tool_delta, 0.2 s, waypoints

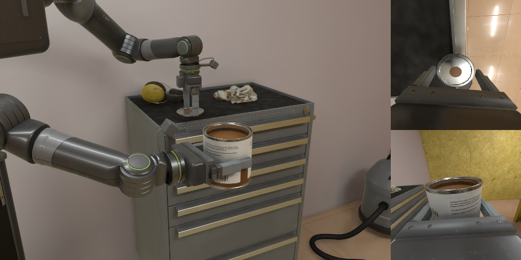R 72 300 681, 88 0 47, 47 0 -88, 99. L -19 336 1152, 0 100 0, 28 0 -96, 98. Camera 395, 0 34 94, 100 1 0

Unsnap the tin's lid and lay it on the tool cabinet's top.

R502500500500500500487 L490448502500500500488
